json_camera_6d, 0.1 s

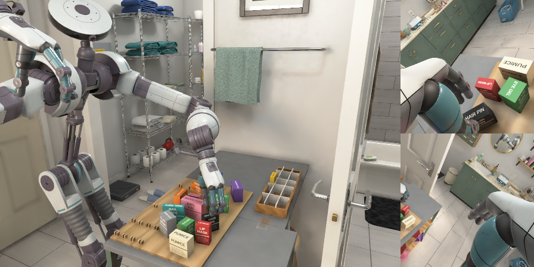R -353 -95 666, 1 95 30, 95 8 -31, 119, tips 21 -14 152, 30 130 154, 6 130 155. L 38 259 1061, 1 95 30, -45 -26 85, 43, tips 22 -26 153, 34 -90 154, 9 -90 155. Base. Camera 1490, -1 -96 -29
{"right": {"position": [-0.353, -0.095, 0.666], "rotation": [0.317, -0.287, 0.904, 0.948, 0.082, -0.306], "gripper": 0.119, "thumb": [0.021, -0.014, 0.152], "index": [0.030, 0.130, 0.154], "middle": [0.006, 0.130, 0.155]}, "left": {"position": [0.038, 0.259, 1.061], "rotation": [-0.891, 0.144, -0.430, -0.453, -0.264, 0.851], "gripper": 0.043, "thumb": [0.022, -0.026, 0.153], "index": [0.034, -0.090, 0.154], "middle": [0.009, -0.090, 0.155]}, "base": [0.000, 0.000, 0.000]}

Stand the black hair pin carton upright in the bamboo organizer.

{"right": {"position": [-0.352, -0.096, 0.666], "rotation": [0.317, -0.287, 0.904, 0.948, 0.081, -0.306], "gripper": 0.119, "thumb": [0.021, -0.014, 0.152], "index": [0.030, 0.130, 0.154], "middle": [0.006, 0.130, 0.155]}, "left": {"position": [0.037, 0.265, 1.062], "rotation": [-0.891, 0.141, -0.431, -0.454, -0.259, 0.853], "gripper": 0.044, "thumb": [0.022, -0.026, 0.153], "index": [0.034, -0.090, 0.154], "middle": [0.009, -0.090, 0.155]}, "base": [0.000, 0.000, 0.000]}
